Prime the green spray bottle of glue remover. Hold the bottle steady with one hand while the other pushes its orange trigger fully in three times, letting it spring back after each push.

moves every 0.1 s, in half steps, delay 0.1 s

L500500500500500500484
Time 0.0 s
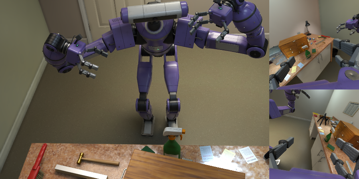C545 R443724520588537471472492404128e375771584 L558699526432530433429498570128e639754569

R512506495500504502500 L501506490500502500500
R531514484500508502500 L501514476500504498468
R554526473500514504500 L504526458502508496500
R570536462502522506500 L503534442502510496460
R580540459502524508500 L504538436502512496462
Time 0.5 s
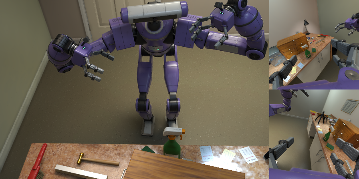C545 R452728516585539464465491407128e374771584 L558703520430532436432499574110e639757568

R582540459500524508500 L504540434502512496463
R584538459500526508500e497446490 L504540434500512496500
R583540457500526508500 L504540434500512494480
R583540457500526508500e508436464 L506538436502512494500
R578542458500526506500e528464433 L504538436502512496476
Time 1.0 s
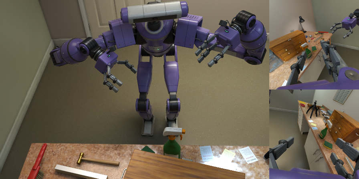C545 R474740504570547446445488417128e374757582 L559714501425537446442500581049e637763565

R579540456500528508500e546494402 L504538436502512496500
R581540455500528508500 L504540434502512496476
R583540455500528508500 L504538434500514496500
R581542453499530510500 L502538436500514494476e478504465
R579540450499532510500 L502538436500512494500e472500456
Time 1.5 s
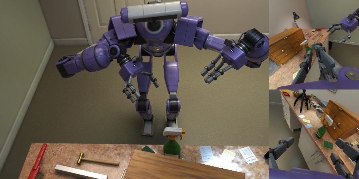C545 R496751492551551431427483434128e388755556 L559724484420541457453501588014e633764560

R577540450499532510500 L502540436502514494500
R575540450499534510500 L502540436502514494500
R569538452499534512500 L502538434502514494500
R559536451501534512500 L500538436502514494500
R549534453501536510500e609486456 L498538436502516492500
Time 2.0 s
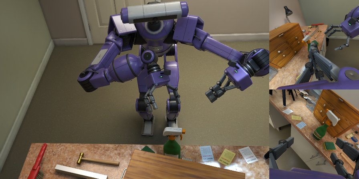C545 R516762479522555420412475459128e420758530 L560735466417547470467501594000e624763547

R539532454499536512500e594468467 L498538436502518492500
R531528456499534512500e586458475 L496538436502520492500
R518520463499530510500e569456484 L493536444500518492500
R508514470500526508500e557458489 L493528456500516492500
R501508478500520506500e540464494 L494518472500512492500
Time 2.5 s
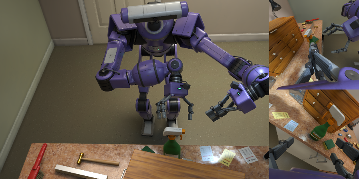C545 R524769467491556418407466487128e445750522 L559745449416553487485500599000e608757531

R499506486502512504500e524476497 L495512484502508494500
R498502492502506502500e508482500 L499504490
Re504494500
hold
R500500502500500500500
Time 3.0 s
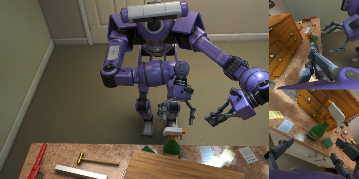C545 R524770464483556419407464495128e451744521 L558748446417556492490500600000e600751526

hold
hold
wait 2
R495504476500500500478e494480502 L492512492
R489510451500498500500e488474503 L483526483
R486516433 L475538475
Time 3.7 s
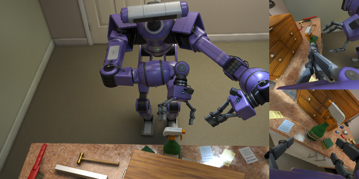C545 R523771463483556419407464495128e450743521 L557748445417556492490500599000e600752525

R484522427500496500500 L471542474
R486528425498496500500 L467542474
R486528427 L463538476
R489526439498498500500 L459534480
R491522453498498500468 L457532484498500498500
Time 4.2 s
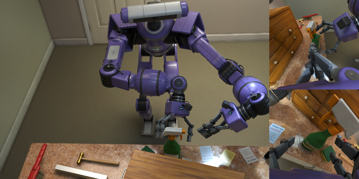C545 R520777443484556419407463493118e450744521 L549759439417556492490500599000e594754522

R494514468 L461524490
R497510482500498500472 L466516496500500500500
R498504492 L478508499
R500502498 L486504499
hold
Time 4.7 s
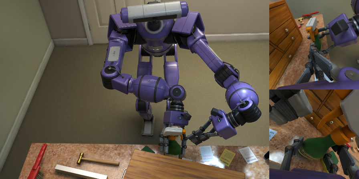C545 R518780436485556419407463492076e451747521 L540765436418556492490500600000e590758521

hold
hold
R500502500500500500490
hold
hold
hold
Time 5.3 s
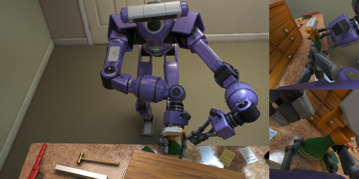C545 R518780436485556418407464492076e450747521 L539765436418556492490500600000e590758521

L488500499
R502502500 L474500501
R506502500500500504500 L470500502
R510502501502500506500 L474500503
R514502503502500508500 L472500504
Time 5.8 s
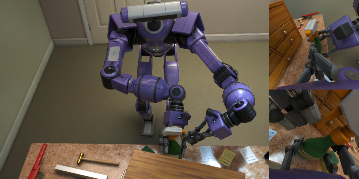C545 R518780436485556418407464492075e450747521 L535765436418556492490500599000e589759521

R516502503 L468500506
R518502505501498510500 L472498504
R520502505 L476498503
R522502505501496512500
hold
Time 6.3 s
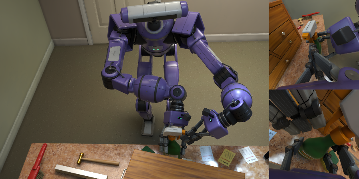C545 R518780435484557419407464494075e451747521 L532765437418556491489500599000e589761521

hold
hold
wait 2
R518502505499496510500 L490496497
R514502505500496508500 L500496496
R508502502498496504500 L512496495
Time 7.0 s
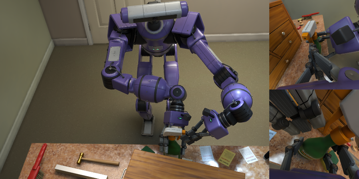C545 R518780435484557419407464494075e451747521 L533765437418556492490500599000e589761521

R504502502498496502500 L518498495
R504502500 L516500495500502500500
L512500495
R504502500500500502500 L498500498
R508502500500500504500 L484500503
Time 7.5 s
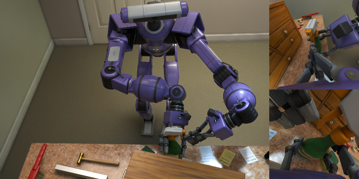C545 R518780436485556418407464492075e451747521 L536765436417556492491500600000e589758520

R510502501502500504500 L472502506
R516502503502498508500 L462502506
R518502503501498510500 L464500506
R522502505501498512500 L472498504
L476498503
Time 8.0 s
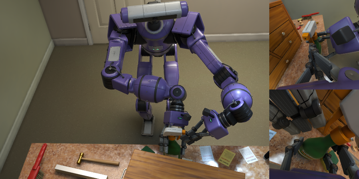C545 R518780435484557419407464494075e451747521 L532765437418556492490500599000e589761521

hold
R520502505499494510500 L488498497
R514502505498494508500 L500498496
R508502504498496504500 L512496495
R504502502 L518498493
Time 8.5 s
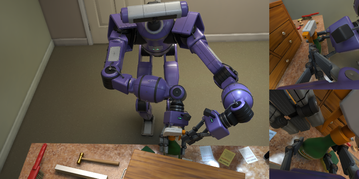C545 R518780435484556419407465493075e451747521 L534765437417556492490500600000e589761521

R504502500500498504500 L516500493
L512500497
R504502500 L500500500
R508502502500498504500 L484500503
R510502503502498504500 L470500504
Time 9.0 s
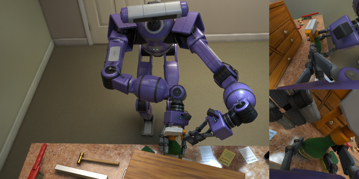C545 R518780436484556418407463493075e451747521 L536765436417556492491500600000e589758520

R514502503502498506500 L462500506e490520499
R518502503501498510500 L464500506
R522502505501498512500 L470498504
R526502505
R526502507501496514500 L476498503
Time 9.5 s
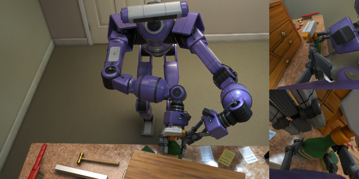C545 R518780435484556419407464494075e451747521 L532765437418556492490500599000e588761520

hold
hold
hold
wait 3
R520502507499494510500 L490498497
R514502505500494506500 L504498496
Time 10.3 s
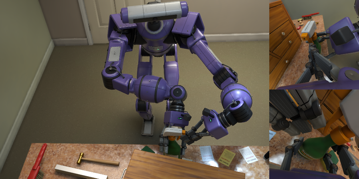C545 R518780435483556419407464494075e452747521 L532765437417556492490500599000e589762521

R508502502500496504500 L518496493
R504502502498496502531 L528496494
R502502502 L536496496
L546494501500500498526
L550490505
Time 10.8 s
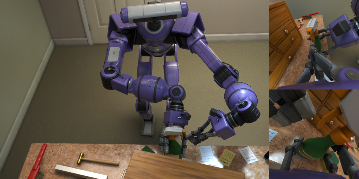C545 R518780436486556418407464492078e450747521 L540764436417556492491500600000e589758520

L546488509500500500540
L543486514500500500540
R502498502 L543484518500500500540
R503490514e500486500 L541482520500500500540
R506478530 L537482522500500500540
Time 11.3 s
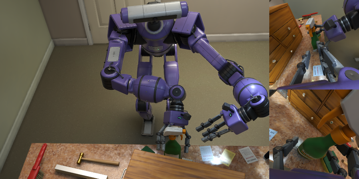C545 R518780436485556418407464492107e450747521 L552761440417556492491500600039e595755523

R509462553 L535478526500500500540
R512450571502502500521 L532478528500500500540
R516446579 L527480526500500500540
R516448577 L521484523500500500527
R511458561500500500500 L515490517
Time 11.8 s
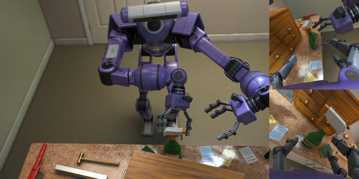C545 R521768453485556418407464492110e448741522 L561755446418556492490500600127e603756527

R508468543e502464504 L509492511
R503484522e500470504 L504496504
R502494508 L502500502
hold
hold
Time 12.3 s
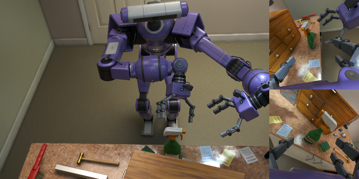C545 R523763461485556418407464492128e448734522 L563754449418556492490501600128e606756529

hold
hold
hold
hold
hold
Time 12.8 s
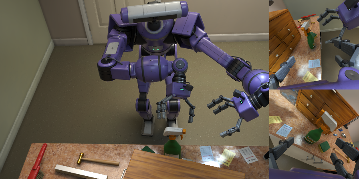C545 R523763461485556418407464492128e449734522 L563754449418556492490500600128e606756529

hold
hold
hold
hold
hold
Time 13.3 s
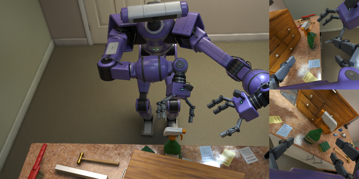C545 R523763461485556418407464492128e449734522 L563754449418556492490500600128e606756529

done
